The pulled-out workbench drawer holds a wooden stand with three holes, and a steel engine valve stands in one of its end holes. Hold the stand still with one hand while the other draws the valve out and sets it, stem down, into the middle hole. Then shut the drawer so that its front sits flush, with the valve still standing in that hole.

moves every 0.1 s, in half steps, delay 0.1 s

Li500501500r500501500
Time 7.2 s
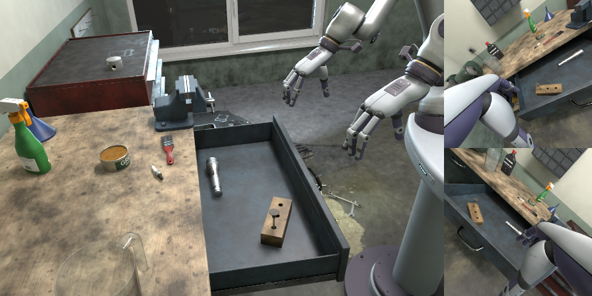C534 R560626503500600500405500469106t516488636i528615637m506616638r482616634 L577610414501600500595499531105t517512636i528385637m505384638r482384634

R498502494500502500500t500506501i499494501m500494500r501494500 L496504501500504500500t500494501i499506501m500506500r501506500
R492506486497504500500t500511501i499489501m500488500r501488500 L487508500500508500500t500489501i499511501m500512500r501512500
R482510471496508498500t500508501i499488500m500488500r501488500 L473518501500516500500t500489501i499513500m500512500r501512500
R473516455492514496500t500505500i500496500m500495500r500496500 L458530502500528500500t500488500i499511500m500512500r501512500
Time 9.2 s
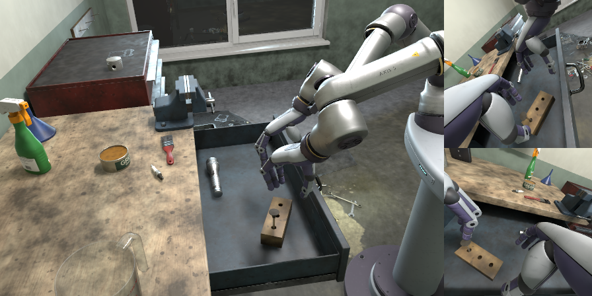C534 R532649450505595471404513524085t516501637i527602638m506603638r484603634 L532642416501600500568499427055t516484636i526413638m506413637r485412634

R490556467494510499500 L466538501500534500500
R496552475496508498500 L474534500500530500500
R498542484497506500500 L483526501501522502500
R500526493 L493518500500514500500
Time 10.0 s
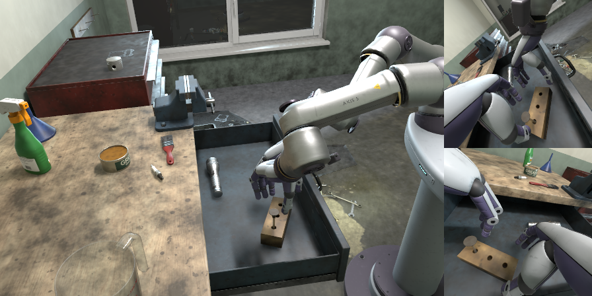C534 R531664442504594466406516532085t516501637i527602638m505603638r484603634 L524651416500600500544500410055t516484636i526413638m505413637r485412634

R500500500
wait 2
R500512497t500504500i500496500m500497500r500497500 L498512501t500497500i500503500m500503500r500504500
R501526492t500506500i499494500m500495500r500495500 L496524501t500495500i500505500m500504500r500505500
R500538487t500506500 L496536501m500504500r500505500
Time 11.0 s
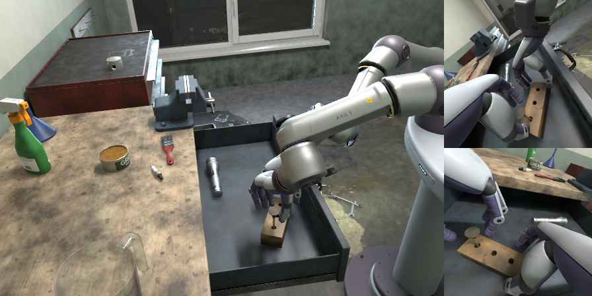C534 R531674439505594466406516531070t517508637i526593638m505596638r484596634 L524661416500600500544500410043t516479636i525420638m506418637r486419634

R498516494t500505500i500495500m500495500r500495500 L500530500t500497500i500504500m500504500r500505500
R499506498t500505500i500495500m500495500r500495500 L500522500t500497500i500504500m500504500r500505500
R500502500t500504500i500495500m500495500r500495500 L500512500t500497500i500504500m500504500r500505500
Rt500499500i500495500m500495500r500495500 Lt500497500i500504500m500504500r500505500
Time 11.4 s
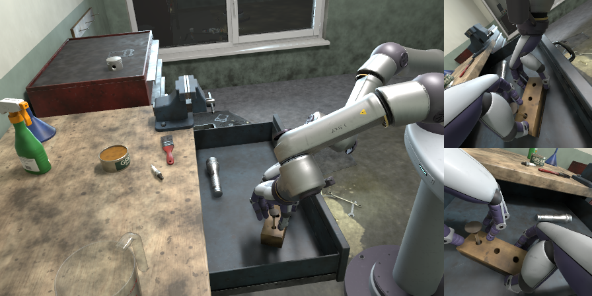C534 R530678438504594466406516531058t517514637i526587638m505590638r485590634 L524667416500600500544500410035t517475636i525424638m505423637r486425634

Ri500501500m500495500r500495500 L500502500t500497500i500504500m500504500r500505500
Ri500501500m500495500r500495500 Lt500496500i500504500m500504500r500505500
Rm500498500r500495500 Li500504500m500504500r500505500
Rt500506500i500497500r500495500 Lt500496500i500504500m500504500r500505500
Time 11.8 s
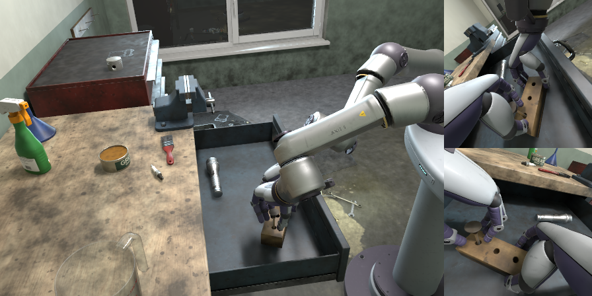C534 R530678438504594466406516531057t517512637i526586638m506585638r485585634 L524668416500600500544500410027t517472636i524429638m505428637r487431634

Rt500511499i500494499r500499500 Lt500496500i500504500m500504500r500505500
Rt500513499i499493499m500498499r500498499 Lt500496500i500504500m500504500r500505500
Rr500497499 Lt500496500i500504500m500504500r500505500
Rt501512500i500494500m500495499r500497499 Lt500496500i500504500m500504500r500505500
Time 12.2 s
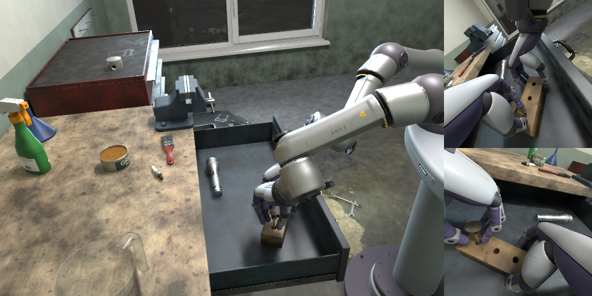C534 R530678438504594466406516531054t517514637i525583638m505585638r485584634 L524668416500600500544500410017t517468637i524434638m505433637r487437634

Rt501512499 Lt500496500i500505500m500504500r500505500
Rm500496499 Lt500496500i500505500m500504500
Lt499496500i500505500m500504500
Lt499496500i500505500m500504500
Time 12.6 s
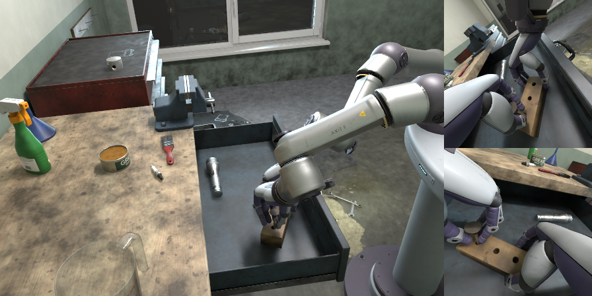C534 R530678438504594466406516531053t517514637i525583638m505584638r485583634 L524668416500600500544500410008t517463637i523439638m506438637r488443634

Lt500496500m500504500
Lt500496500m500504500
Lt500496500
L500498500t500499500m500499500r500501500
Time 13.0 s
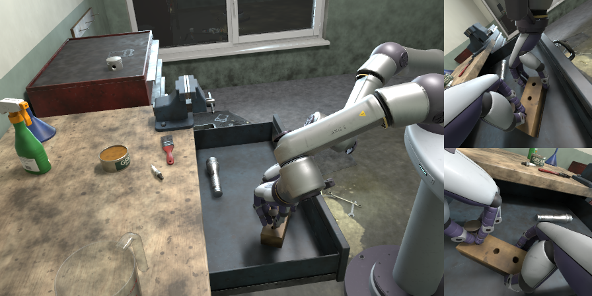C534 R530678438504594466406516531053t517514637i525583638m505584638r485583634 L524668416500600500544500410000t517459637i523444638m505442638r488444634

L500492500t500496499i500503499m500500499r500504500
L500484500t501492497i500505498m500502499
L500470500t501490497i499506498
L500460500t500495498i500503499
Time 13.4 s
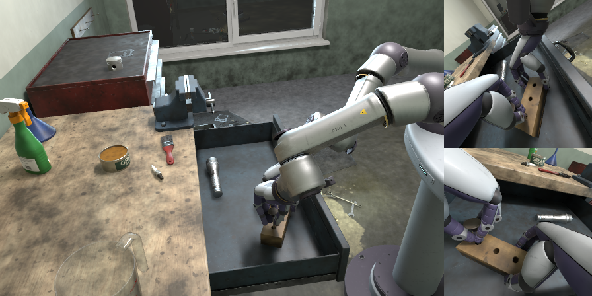C534 R530678438504594466406516531053t517514637i525583638m505584638r485583634 L524666416500600500544500410000t517457636i523445637m505442637r488447634

L501458502t500495498i500503499
L502458506
L505470519
L509486531
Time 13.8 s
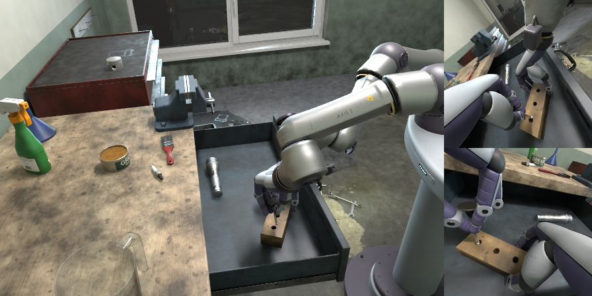C534 R530678438504594466406516531053t517514637i525583638m506584638r485583634 L524657417500600500544500410000t517456636i523446637m506442638r488448634

L512496539
L514502537
L510508530i500503499
L506510518t501494499
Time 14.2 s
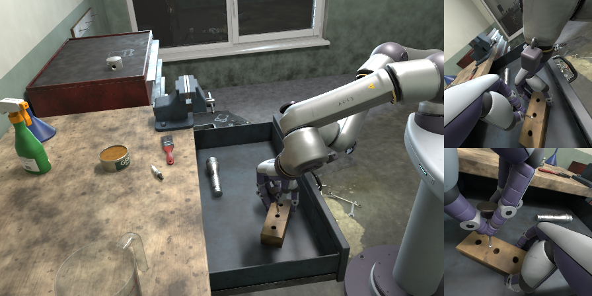C534 R530678438504594466406516531053t517514637i525583638m505584638r485583634 L526656424500600500544500410000t516456636i523446637m506442638r488448634

L503508508
Lt501493498i500504499
Lm500503499
Li500505498m500504498
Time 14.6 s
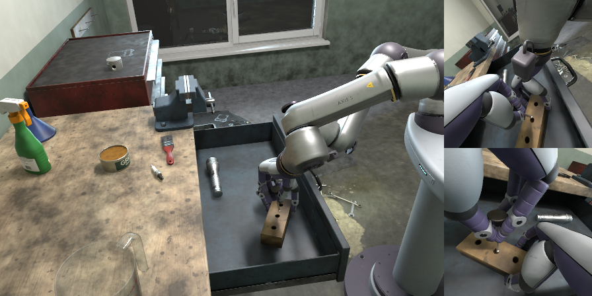C534 R530678438504594466406516531053t517514637i525583638m505584638r485583634 L527657427500600500544500410000t517456636i523446638m505442638r488448634

Lt501492497
hold
hold
L498502497
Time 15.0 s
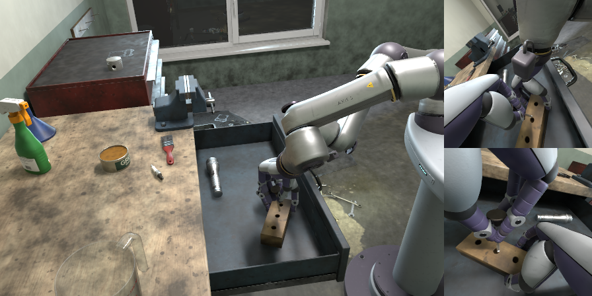C534 R530678438504594466406516531053t517514637i525583638m505584638r485583634 L527657427500600500544500410000t517455636i523447637m506443638r488448634

L495504494t501492497i500505498
L497506492m500504498
L497506492t501491497
L496508495
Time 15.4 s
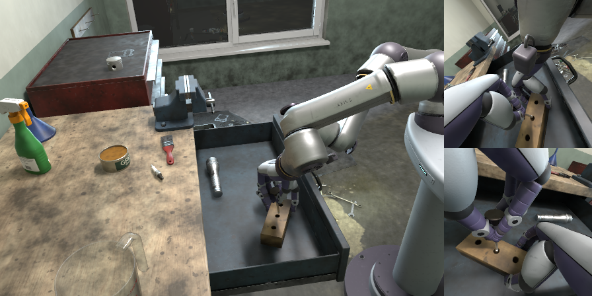C534 R530678438504594466406516531053t517514637i525583638m506584638r485583634 L527658426500600500544500410000t516455636i523447637m505443638r488448634

L497510500
L500510500
L500512500
L500512500
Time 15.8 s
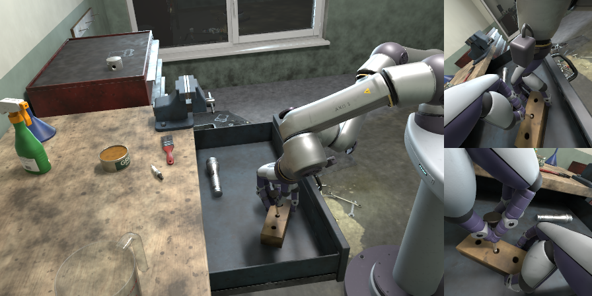C534 R530678438504594466406516531053t517514637i525583638m505584638r485583634 L526660425500600500544500410000t516455636i523447637m506443638r488448634

L500512500
L500510500
L501510502
L501510502
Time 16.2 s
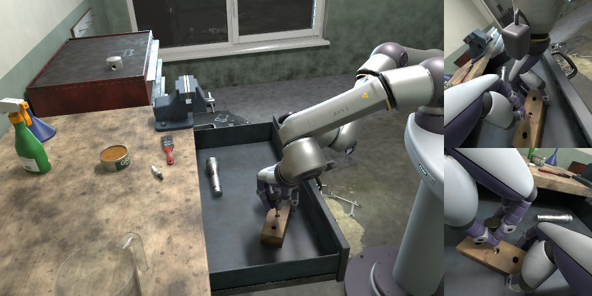C534 R530678438504594466406516531053t517514637i525583638m506584638r485583634 L526663425500600500544500410000t516455636i523447637m505443638r488448634

L500512500
L500512500
L501512502
L501512502
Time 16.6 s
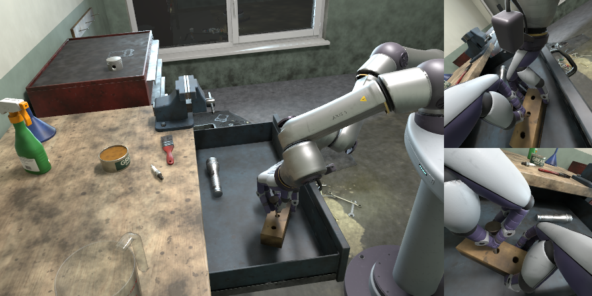C534 R530678438504594466406516531053t517514637i525583638m506584638r485583634 L526665425500600500544500410000t516455636i523447637m506443638r488448634

L500510500
L500510500
L500512500
L500508500
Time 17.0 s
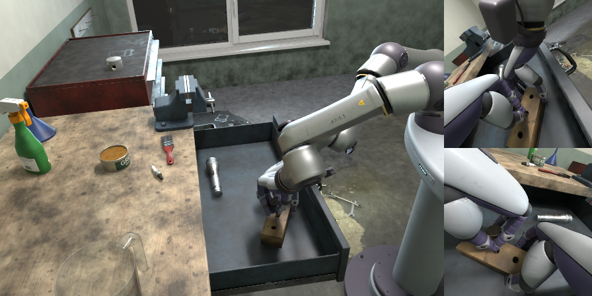C534 R530678438504594466406516531053t517514637i525583638m506584638r485583634 L526668425500600500545500410000t516455636i523447637m506442638r488448634

hold
L500500500
hold
hold
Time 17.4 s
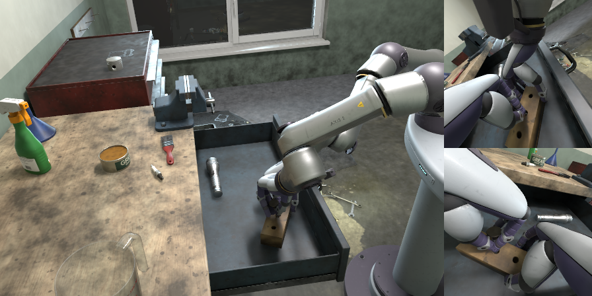C534 R530678438504594466406516531053t517514637i525583638m506584638r485583634 L526668425500600500545500410000t516455636i523447637m505443638r488448634

Rt499512499i500494499m500497500r500499500
hold
hold
Lt502493498i500503499m500503499r500498500
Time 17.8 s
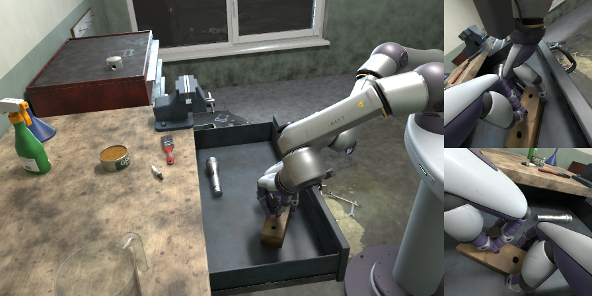C534 R530678438504594466406516531053t516514637i525582638m505584638r485584634 L526668425500600500544500410000t515455636i523447637m505443638r488448634

Lt502502500i500495501m500496500r499491500
Lt501512501i502484502m500487501r499483501
Lt501516501i502481501m500489500r498481500
Li502482500m500489499
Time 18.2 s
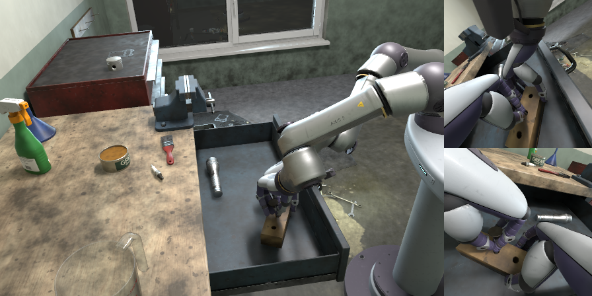C534 R530678438504594466406516531053t516514637i525582638m506584638r485584634 L526668425500600500544500410000t516457636i523443638m505438638r487440634

Li501490499m500492499r499493499
Li500497499m500495499
Lm500498500
Li500501500
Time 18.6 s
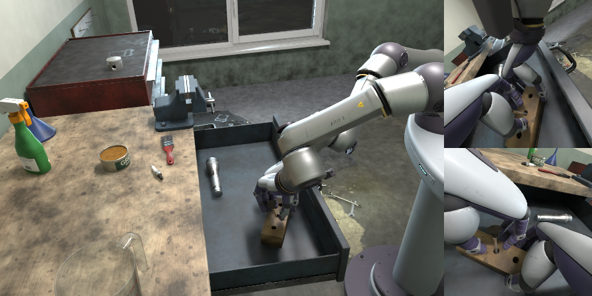C534 R530678438504594466406516531053t516514637i525582638m506584638r485584634 L526669425500600500544500410028t516470637i525425638m506426638r486426634

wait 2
Rt500507499i500497499m500498499r500499500 Lt500506500i500495500m500495500r499494500
R500498500t500501500i500499500m500499500r500499500 L500496500t500511500i501489500m500489500r499489500
R500490503t500499500i500501500m500501500r500501500 L500484500t500513500i501487500m500487500r499487500
R499478508t500499500i500502500m500502500r500502500 L500468500
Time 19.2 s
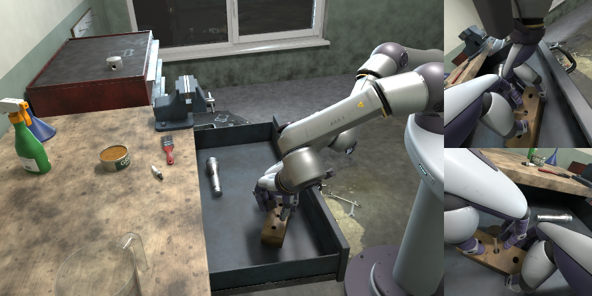C534 R530678438504594466406516531054t516513637i525583638m506584638r485584634 L526668425500600500545500410037t516475637i525422638m505421638r486421634

R498456517t500498500i500502500m500503500r500503500 L500438500
R498438524t500498500i500503500m500503500r500503500 L503412500503500500500
R500430526t500493500i501510500m500509500r499509500 L522406499504498502500
R500430526t500493500i501511500m500510500r499511500 L542418495506496505500
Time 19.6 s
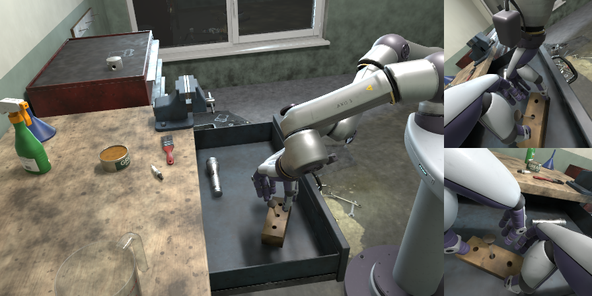C534 R530669441504594466406516531058t516511637i526585638m506587638r485586634 L527655425500600501544501410055t516484637i526413638m506412638r485412634

R498430527t500496500i501509500 L571448493513492507500
R498432527503498500500 L594482491516490508500
R500434530507498500500 L604498491517490509500
R502434536513500500500 L607500491519490511500
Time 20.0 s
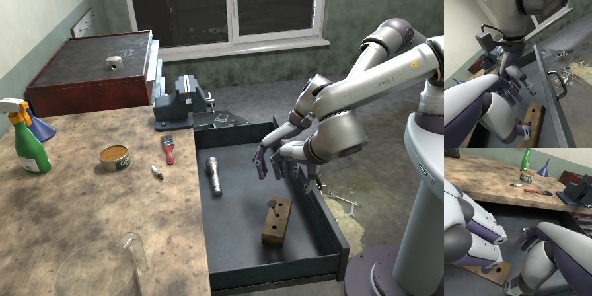C534 R529654447504594466406515531074t516506637i527596638m506596638r484597634 L541643424494599509549510413055t516484637i526413638m505412638r485412634

R505444536518500501500 L601502490519490511500
R508448539522500503500 L605504489519490508500
R508456539525500503500 L607510491519490508500
R508464537525500503500 L595522492517492509500
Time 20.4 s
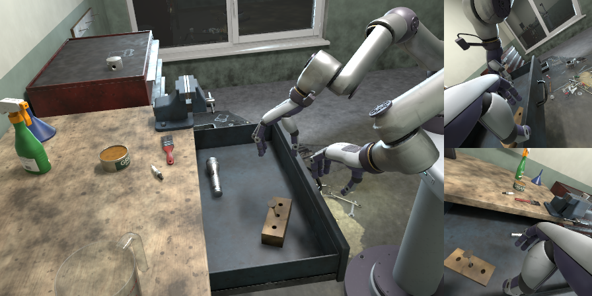C534 R530641456503598479406510532074t516506637i527596638m506597638r484597634 L564643423484596521554527420055t516484637i526413638m506412638r485412634

R508472529524500502500 L565552493513494507500
R507476525521500501500 L536582495510496503500
R503484518514500502500 L508600497
R504490512508500501500 L492602499
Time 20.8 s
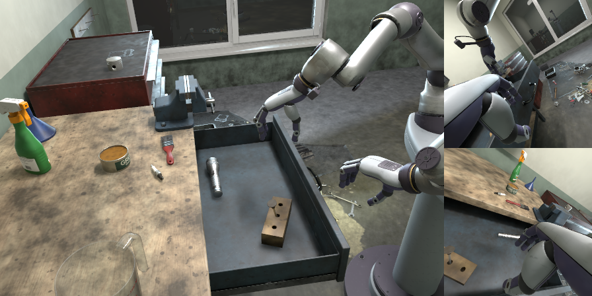C534 R531634464501600496406502534074t516506637i527596638m505597638r484597634 L578654422477593530557538427055t516484637i526413638m506412638r485412634

L487590500
L490578500
L492554499
L496534498
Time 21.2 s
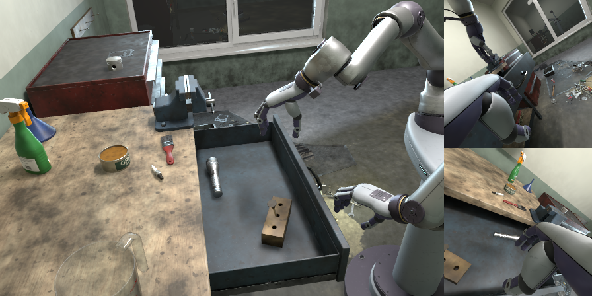C534 R532632465500600500406500534074t516506637i527596638m505597638r484597634 L577674422477593530557538427055t516484637i526413638m505412638r485412634

L500514500
hold
hold
hold
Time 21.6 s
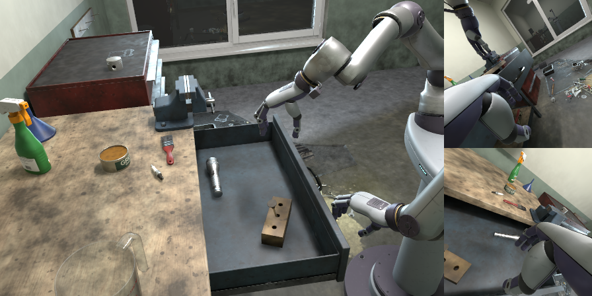C534 R532633465500600500406500534074t516506637i527596638m505597638r484597634 L576679422477593530557538427055t516484637i526413638m506412638r485412634

hold
L495500494t500505500i500495500m500495500r500495500
L489502489500502500500t500511500i501490500m500490500r499489500
L479504489t500516500i501485500m500485500r499485500
L468502492500498500500t500518500i502483500m500483500r499485500
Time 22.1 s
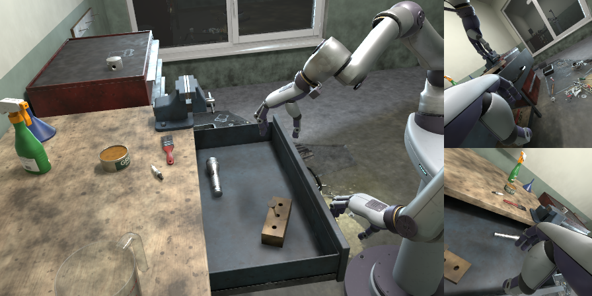C534 R532633465500600500406500534074t516506637i527596638m505597638r484597634 L574679420477593530556538426068t516491637i526406638m505406638r484405634

L454504490500494503500t500518499i502483500m500482500r499484500
L443504488501490504500t500513499m500487500r499490500
L422506487502486503500i501493499m500492500r499488500
L412504487504484505500r499489499
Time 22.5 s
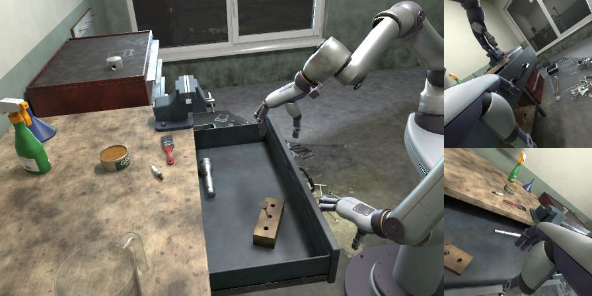C534 R532633465500600500406500534074t516506637i527596638m505597638r484597634 L564680418474592530559539429105t516511636i528387638m506386638r483393635

L410504488504482505500r499487498
L407504488504482505500r499486497
L409504487504482505500r499487497
L410502488504482505500r499488497
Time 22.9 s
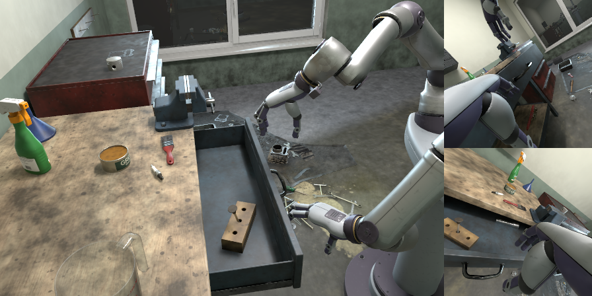C534 R532633465500600500406500534074t516506637i527596638m505597638r484597634 L545681416469590529565543437105t516512636i528385637m505384638r483386635

L409502490505482506500r499490497
L411504490505482506500
L414504490502482506500
L413504492502480506500r499495498
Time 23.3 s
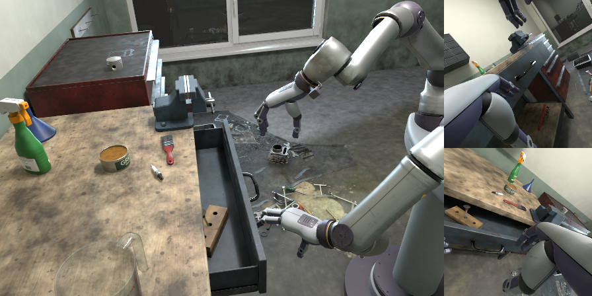C534 R532633465500600500406500534074t516506637i527596638m506597638r484597634 L526682414463588528570547446105t516512636i528385637m505384638r482381634

L414504490505482506500
L414504490504482505500r500497498
L415504492504482505500r500498498
L420502494504484505500r500498499
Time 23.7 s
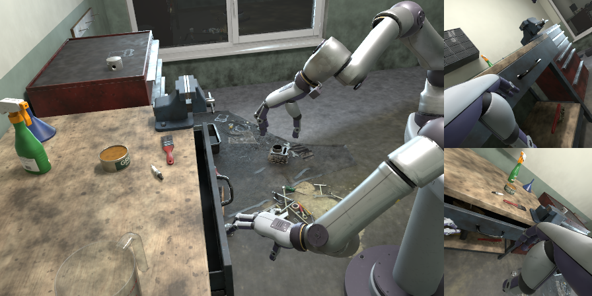C534 R532633465500600500406500534074t516506637i527596638m505597638r484597634 L508683412456586525574550456105t516512635i528385637m505384638r482380633

L429502497502486503500r500499499
L441502495502488503500r500498500
L452502497r500499500
L462502494
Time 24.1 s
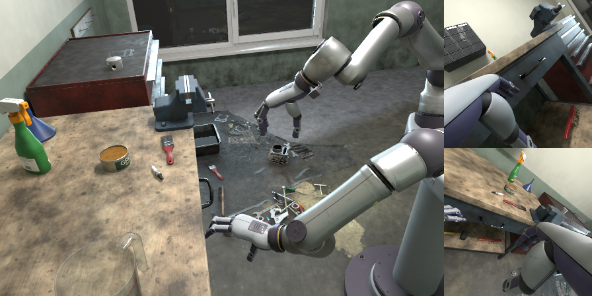C534 R532633465500600500406500534074t516506637i527596638m505597638r484597634 L493683412452584523576554463105t516512635i528385637m506384638r482383633

L475500494r500499500
L485500497
hold
L496502498
